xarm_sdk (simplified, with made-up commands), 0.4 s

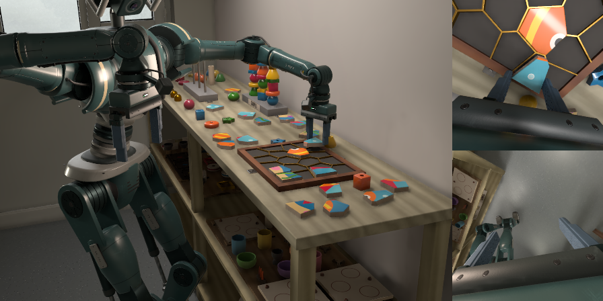R 357 -394 260, 0 0 -100, 0 -100 0, 110. L 496 382 52, -1 -1 -100, -91 40 0, 56. Base. Camera 962 -1209 597, -42 84 -33, 90 44 -3
right.set_servo_cartesian([357.2, -393.6, 260.0, -180.0, 0.0, -0.1])
right.set_gripper_position(850)
left.set_servo_cartesian([496.1, 381.8, 52.2, 179.9, -0.5, -113.8])
left.set_gripper_position(431)
base.move(0.0, 0.0, 0.0)

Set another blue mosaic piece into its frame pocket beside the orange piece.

right.set_servo_cartesian([357.2, -393.7, 260.0, -180.0, 0.0, 0.0])
left.set_servo_cartesian([496.4, 383.0, 42.2, 179.9, -0.6, -113.9])
left.set_gripper_position(408)
base.move(-0.1, 0.1, 0.0)
